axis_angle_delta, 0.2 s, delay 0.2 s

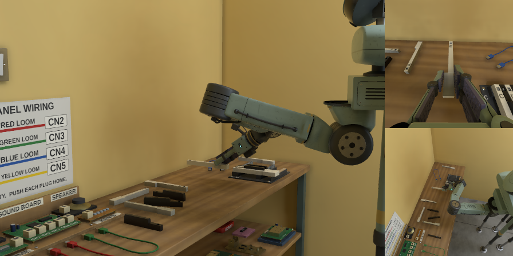R 644 -364 89, 78 -21 -59, -26 -97 0, 21. Base. Camera 316 1278 440, 25 -96 -14, -97 -26 0

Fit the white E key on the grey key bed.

position: -8.4 -0.4 1.6; rotation: 0.05 0.01 -1.00 0.6; gripper: 0.0
